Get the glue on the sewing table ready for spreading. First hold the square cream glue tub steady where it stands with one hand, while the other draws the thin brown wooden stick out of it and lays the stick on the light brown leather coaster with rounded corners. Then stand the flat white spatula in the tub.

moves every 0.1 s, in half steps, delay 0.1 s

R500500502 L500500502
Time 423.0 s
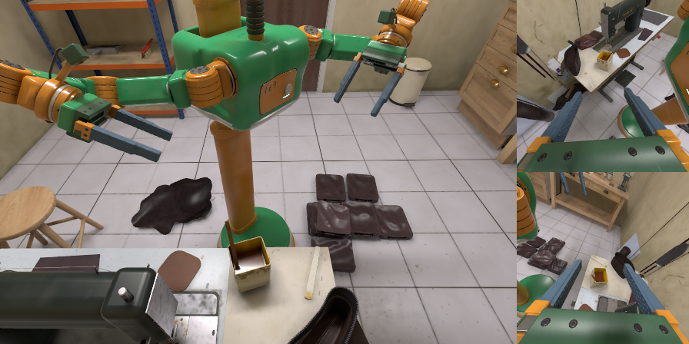C544 R455568340587549492508471405080e412567386 L551578381450567445426501568080e587573451

R504508501505506505500 L487510492498500502500
R511520496512514512500 L468526474493498505500
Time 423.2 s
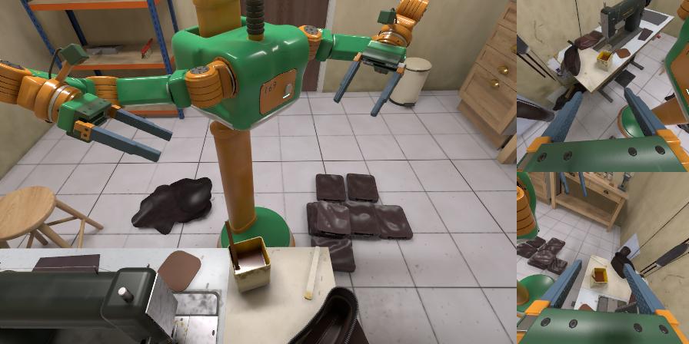C544 R455568340587549492507472404080e412567386 L551578381450567445426501568080e587573451

R518530493519522520500 L451542457490498510500
R520538491522530524460 L437554444488496512460
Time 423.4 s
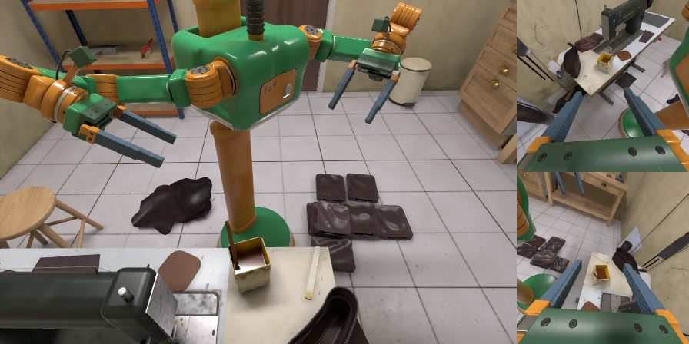C544 R457571339583555490503477403080e412566387 L546582377449564443426501567080e586575450

R522544490526534527460e500486510 L430558439483496513460
R520544489527534529462e501484496 L426558438483496513460
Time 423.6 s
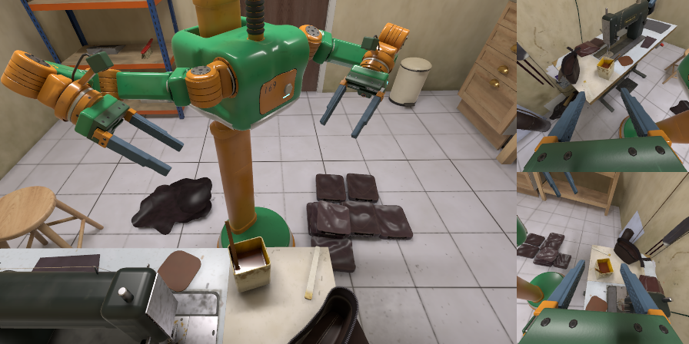C544 R459576338576564485493486401057e412564390 L539588370447559439425501566057e585580447

R520544489527534529500e503466492 L424560436483496513460
R522546490528534527500 L424560436483496513473
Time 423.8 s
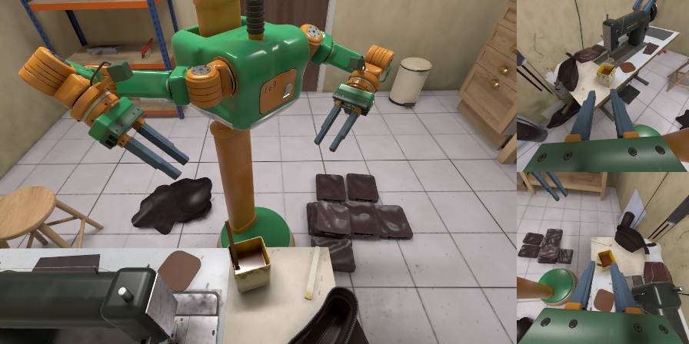C544 R461580337566573484482495402030e412562389 L531595363445553436424501565017e583586444

R522544492528536527500 L426560436483496513500
R521542494528536527500 L428558436483496513500
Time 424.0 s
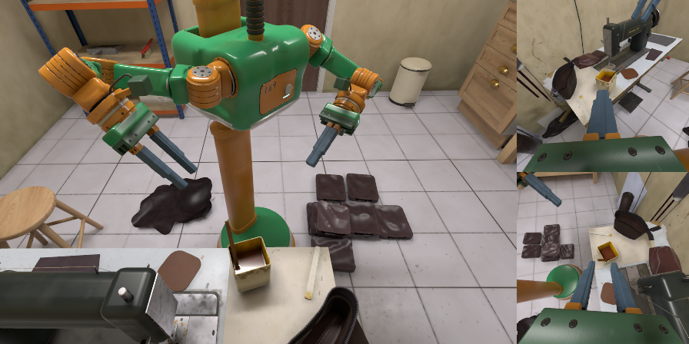C544 R463585335556581484469502405030e412557388 L523601356443547432424501565000e578593439

R521544494528534527500 L428560436483496513500
R521544496528534527500 L426560436485496514500
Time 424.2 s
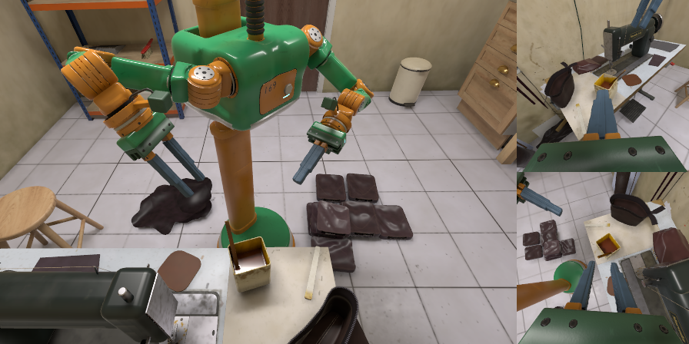C544 R465590334545588486456508410030e413552386 L515608349442540429423501564000e572599435

R521542496528534527500 L426560436485496514500
R519542495528536527500 L428560438483496513500
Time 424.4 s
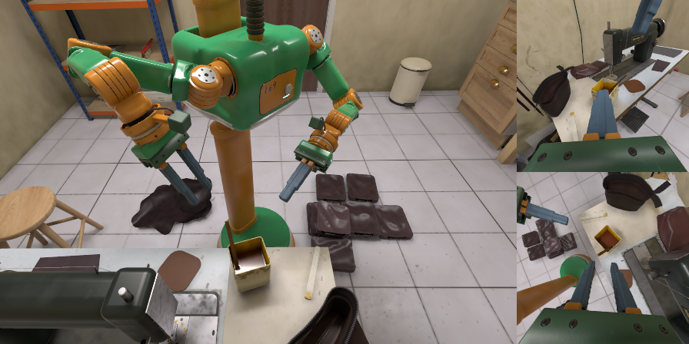C544 R467594333534594490445511418030e416546380 L507614342440533427423500563000e565605432

R519540495528536527500 L435554446486496512500
R521540498528536527500 L445546454488496510500
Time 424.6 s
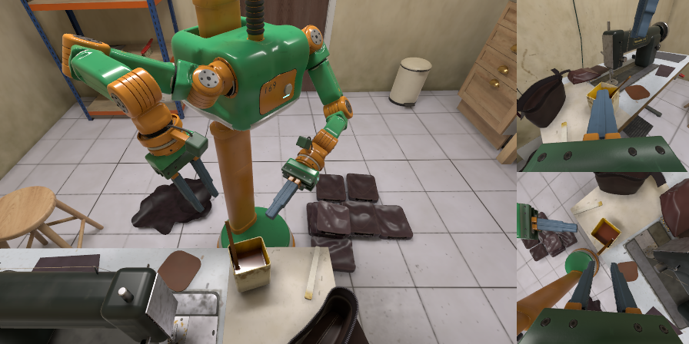C544 R469599332523597497433513427030e420542372 L499621335440526425422500563000e557608428

R523540498528536527500 L465532469493496505500
R523538498528536527500e559504421 L488516488
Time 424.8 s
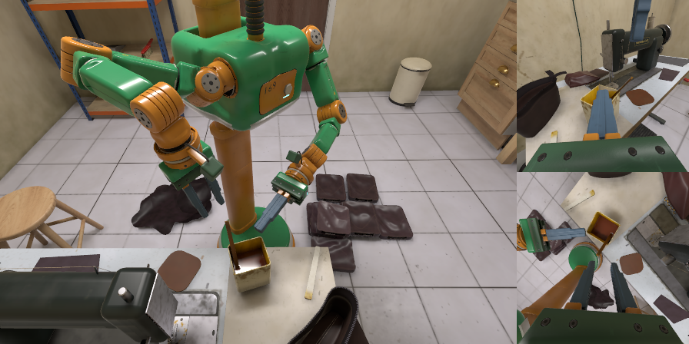C544 R472603331512599504423512437030e424541364 L494625331440521423421500562000e552609424

R521536498528536527500e567500431
R519536497528536527500
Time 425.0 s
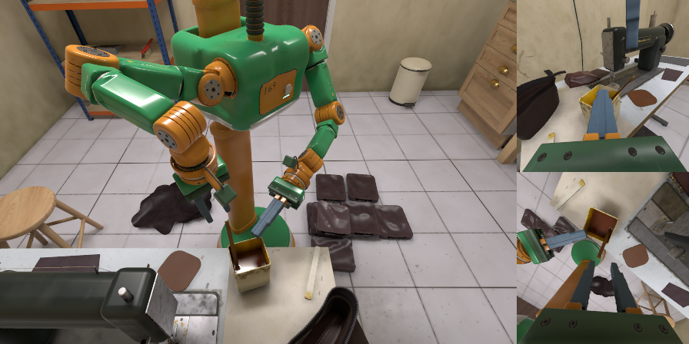C544 R474607331503599514415509449030e431541355 L493626330440521423421500561000e550609422

R519534497524532525500
R517528497521528520500
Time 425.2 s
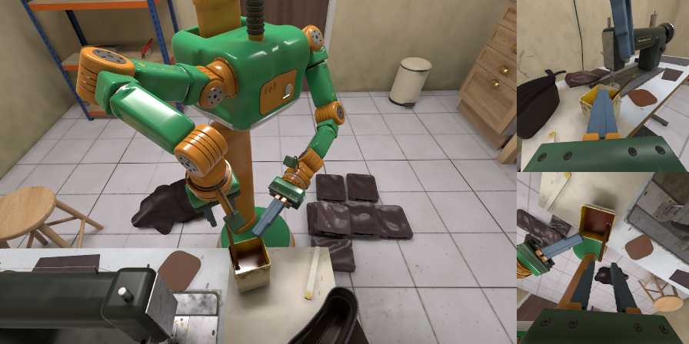C544 R476611330495597524408505461030e439540349 L493626330440521423421500561000e550609422

R513518498512518512500
R506506501505508505500
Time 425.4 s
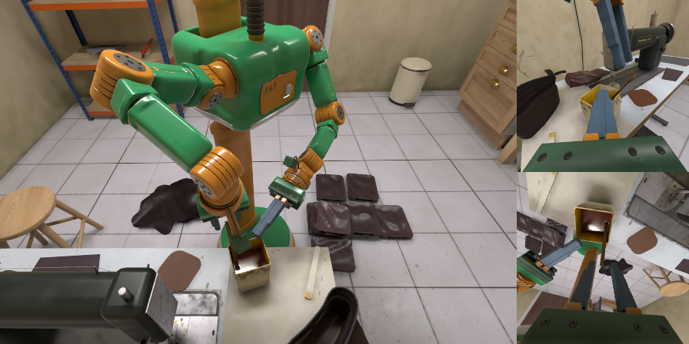C544 R478614330490594532405501469030e446540344 L493626330440521423421500561000e550609422

hold
L499498504
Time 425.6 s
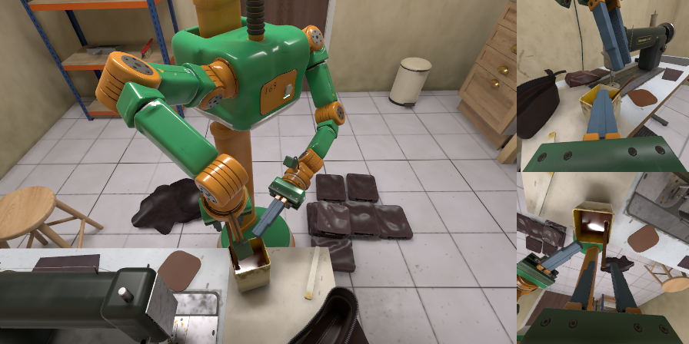C544 R478614330490594533404500471030e449541343 L493626330440521423421500561000e550609422

hold
hold
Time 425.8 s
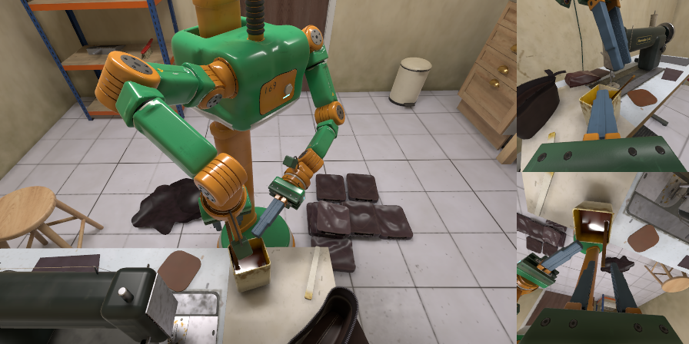C544 R478614330490594533404500471030e449541343 L493626330440521423421500561000e550609422

hold
L499498504
R501498506 L499498506
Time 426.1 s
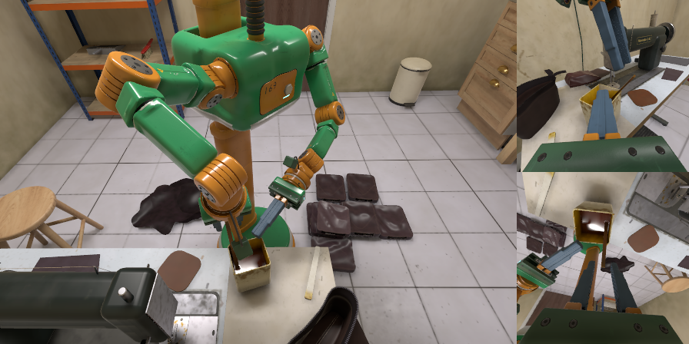C544 R478614330490594533404500471030e449541343 L493626330440521423421500561000e550609422

hold
hold
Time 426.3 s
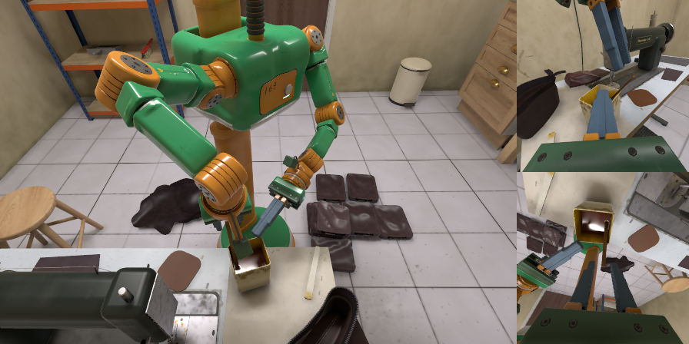C544 R479614330490594533404500471030e449540343 L493626330440521423421500561000e550609422

R499500504
hold
R499502504
R497516504498500500500 L503508505
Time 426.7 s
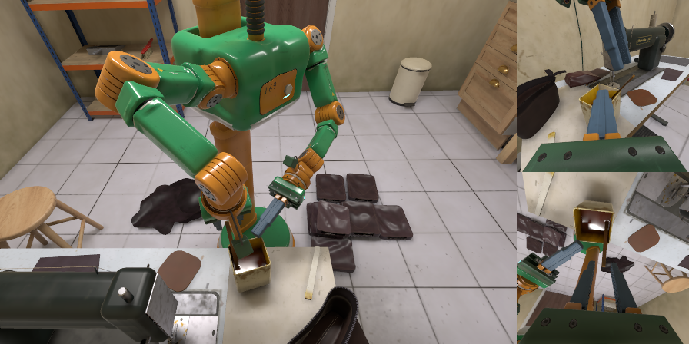C544 R478614330490594533404500471030e449540343 L493626330440521423421500561000e550609423

R495530505 L505518505498498502500
R494538509 L506522503
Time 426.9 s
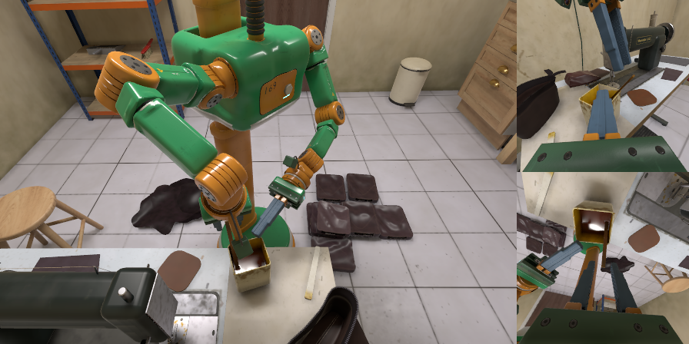C544 R478615330490594533404500471030e449541343 L494627330440521423421500561000e550609423

R494538511 L508520501500498500500e501498496
R496532511 L504514503e498500498
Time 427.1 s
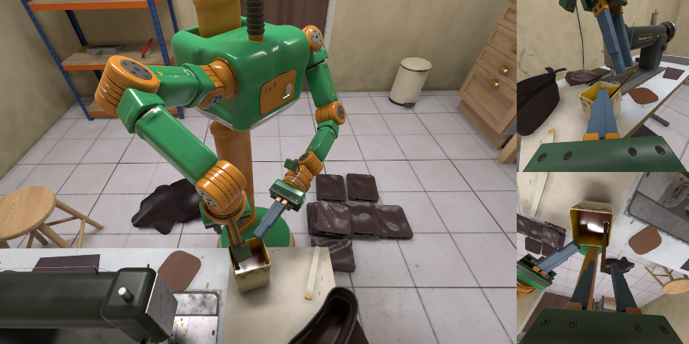C544 R478619331490594533404500471030e448542342 L494629330441520422420500560000e550609423

R498522510 L502510502e494504501
R499510508 Le492502501
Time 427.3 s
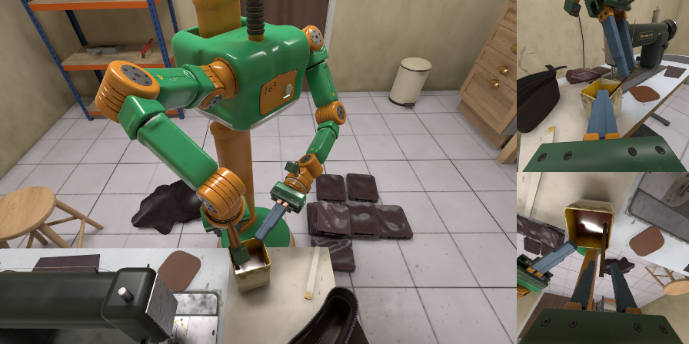C544 R477623332490594533404500471030e448544342 L495631330441520422420500560000e550609423

R499502504
hold
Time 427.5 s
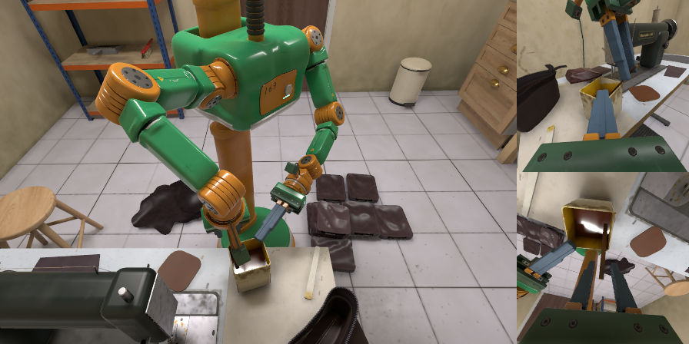C544 R477625332490594532404500470030e448544342 L495632330441520422420500560000e550609423

R502500502500500500478
hold
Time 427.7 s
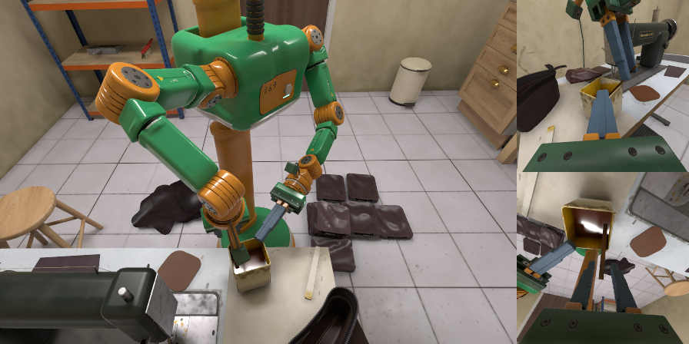C544 R477625332490594532404500471030e448544342 L495632330441520422420500560000e549609423

hold
hold
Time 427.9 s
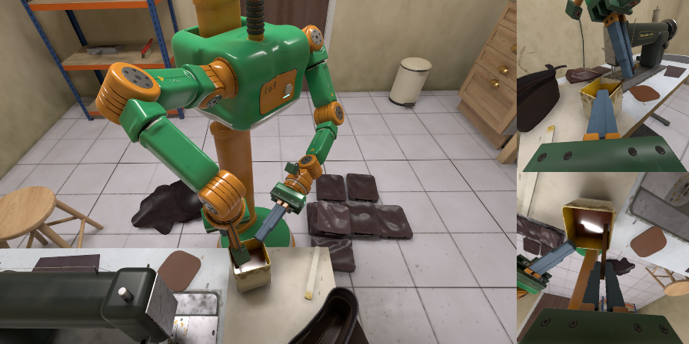C544 R477625332490594532404500470008e448544341 L495632330441520422420500560000e549609423

hold
R500498502500500500497
hold
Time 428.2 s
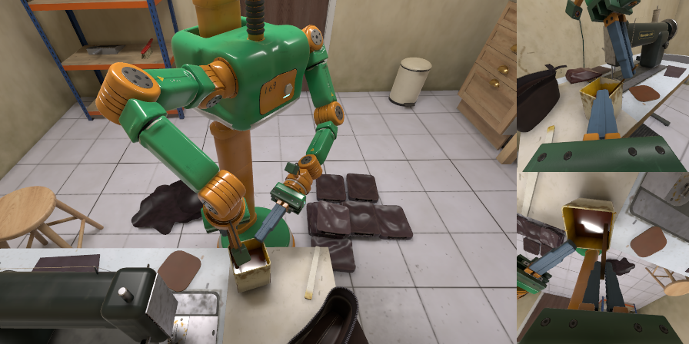C544 R477625332490594532404500470008e448544341 L495632330441520422420500560000e549609423

hold
R499496504
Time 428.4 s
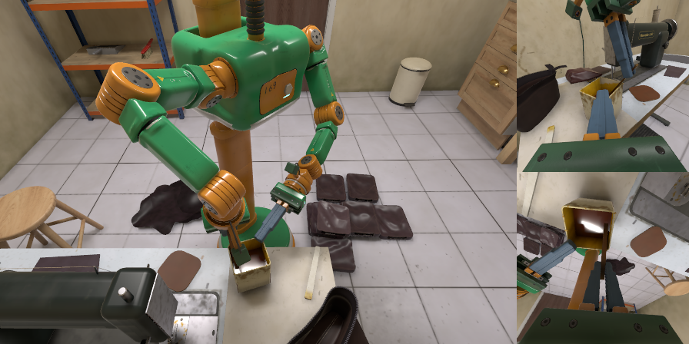C544 R477625332490594533404500471008e448544341 L495632330441520422420500560000e549609423

R499480508
R499460514
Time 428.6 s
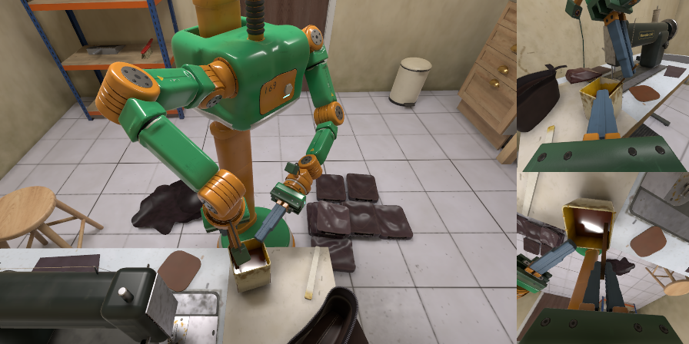C544 R477624333490594532404500470008e448544342 L495632330441520422420500560000e549609423

R500442522
R502434525
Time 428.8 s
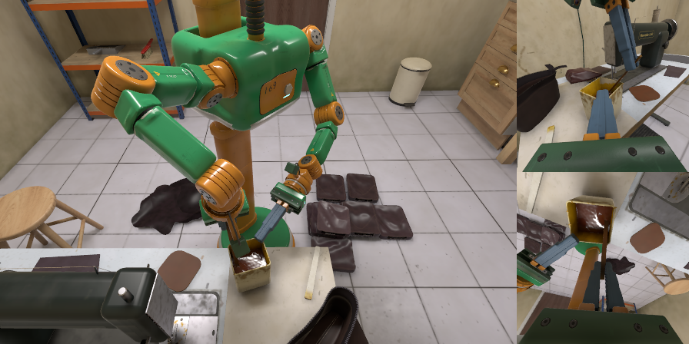C544 R477619334490594532404500471008e447542343 L495632330441520422420500560000e549609423

R502440523
R503452519
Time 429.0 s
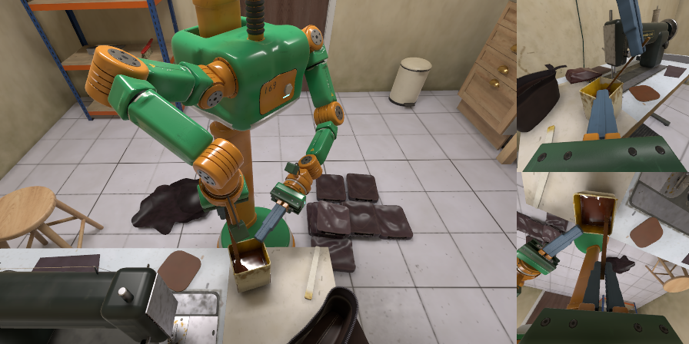C544 R477612336490594532404500471008e445539346 L495632330441520422420500560000e549609423

R501466514502498500500
R500476510
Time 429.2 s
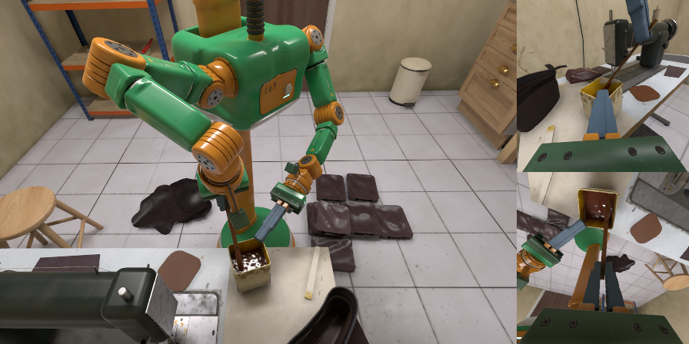C544 R477607338490594532404500471008e444537348 L495632330441520422420500560000e549609423

R501480508
R501480508
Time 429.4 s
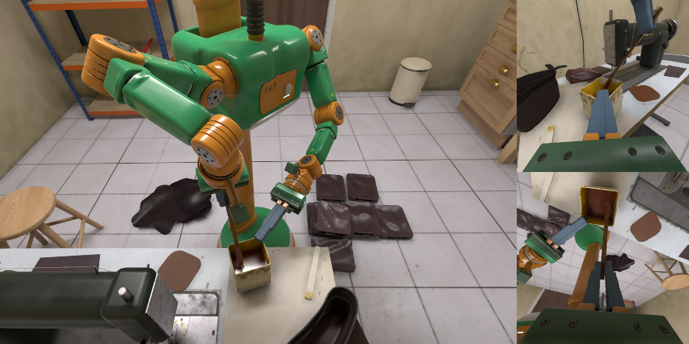C544 R477605339490594532405500470008e443536348 L495632330441520422420500560000e549609423

R501478508
R501478508
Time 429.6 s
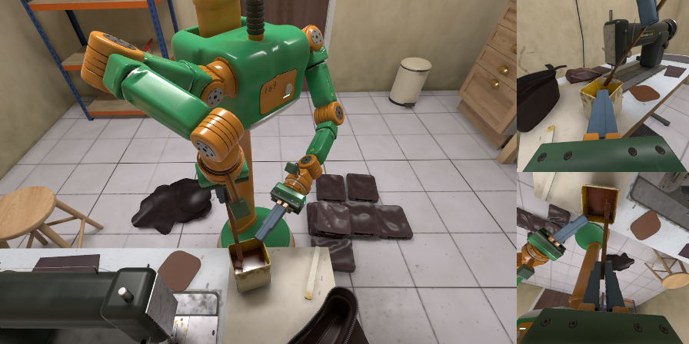C544 R478603339490594532405500470008e443535349 L495632330441520422420500560000e549609423

R501480508
R501480508
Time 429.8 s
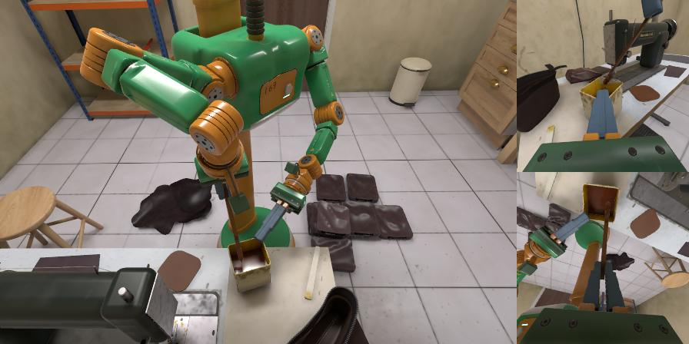C544 R478600340490594532405500470008e443535350 L495632330441520422420500560000e549609423

R499482508
R499486506
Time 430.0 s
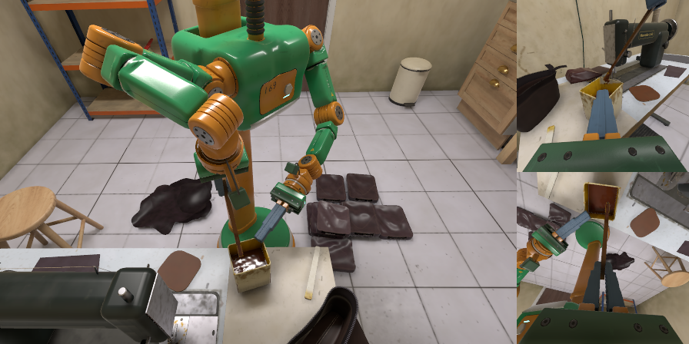C544 R478598340490594532405500470008e443534351 L495632330441520422420500560000e549609423

R501492504
hold
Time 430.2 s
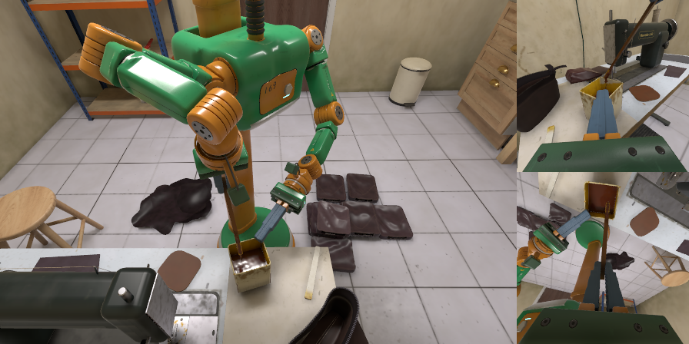C544 R478597341490594532405500470008e443533351 L495632330441520422420500560000e549609423

hold
hold
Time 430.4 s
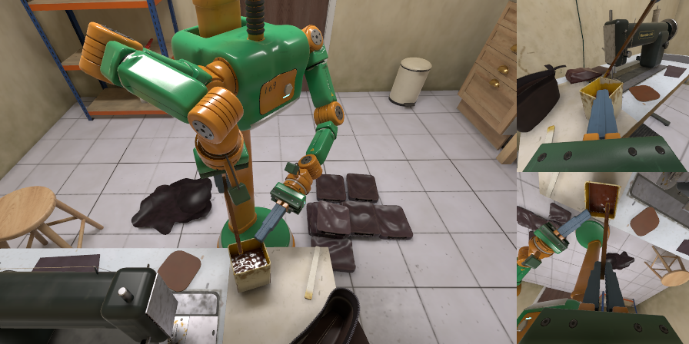C544 R478597341490594532405500470008e443533351 L495632330441520422420500560000e549609423

hold
hold
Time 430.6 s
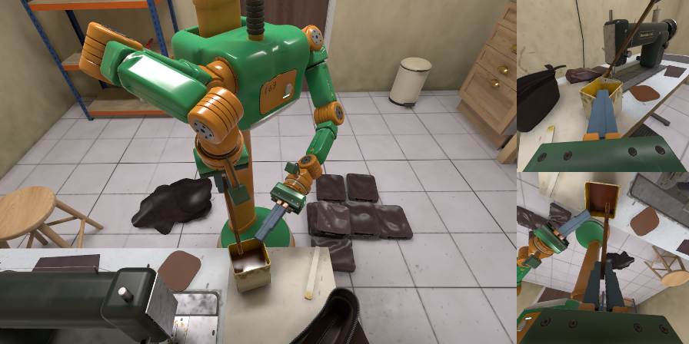C544 R478597341490594532405500470008e443533351 L495632330441520422420500560000e549609423

hold
hold
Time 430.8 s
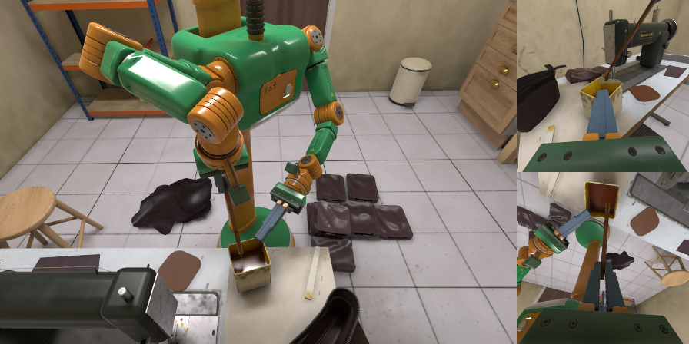C544 R478597341490594532405500470008e443533351 L495632330441520422420500560000e549609423

hold
hold
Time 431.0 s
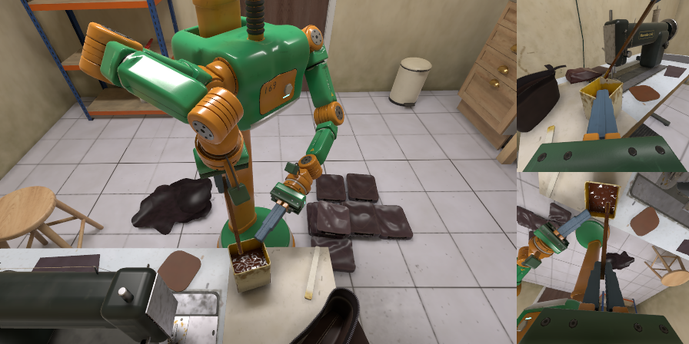C544 R478597341490594532405500470008e443533351 L495632330441520422420500560000e549609423

hold
hold
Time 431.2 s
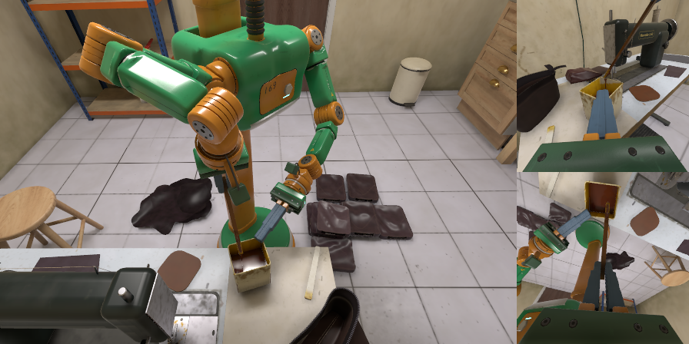C544 R478597341490594532405500470008e443533351 L495632330441520422420500560000e549609423

hold
hold
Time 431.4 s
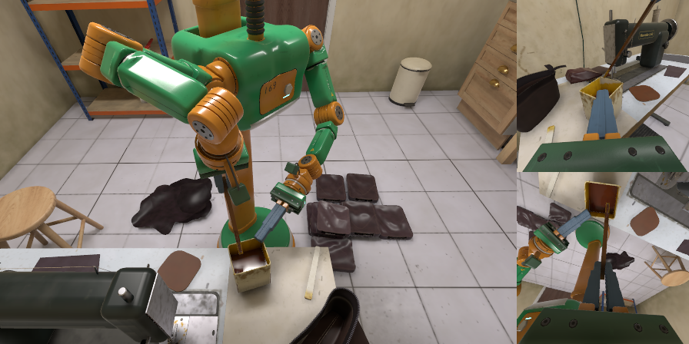C544 R478597341490594532405500470008e443533351 L495632330441520422420500560000e549609423

hold
hold
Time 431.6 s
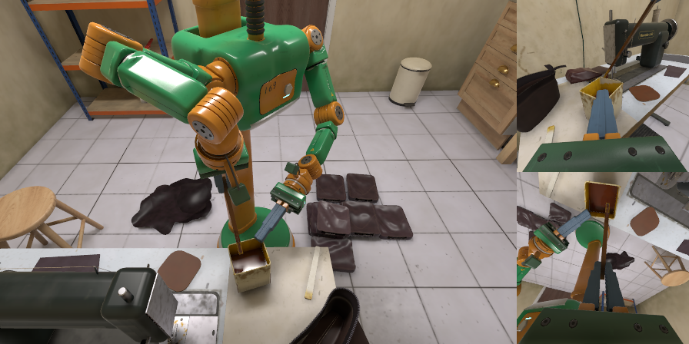C544 R478597341490594532405500470008e443533351 L495632330441520422420500560000e549609423

hold
hold
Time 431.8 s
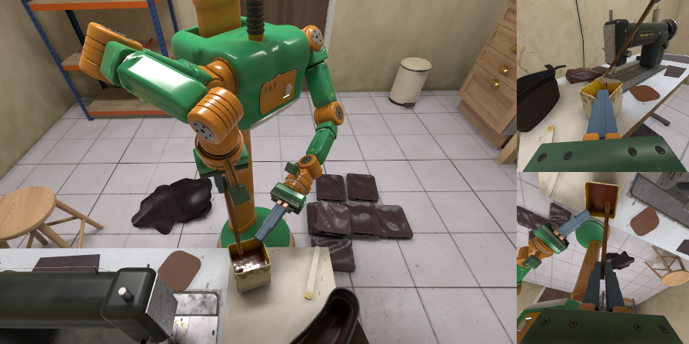C544 R478597341490594532405500470008e443533351 L495632330441520422420500560000e549609423

hold
R482500499493494495500
